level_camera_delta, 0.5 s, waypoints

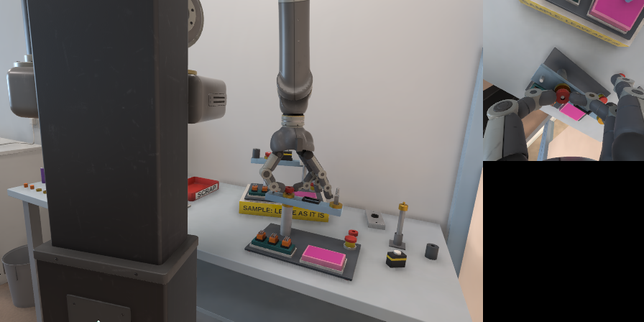R 141 248 784, 3 100 0, 99 -3 14, 20, tips 0 -24 157, 30 95 176, 0 19 158, -30 99 174. Base. Camera 385, 1 21 98, 100 -4 0

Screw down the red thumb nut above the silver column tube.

R499500501500417500507t500496500i500500500m500502500r500501500 B500500500
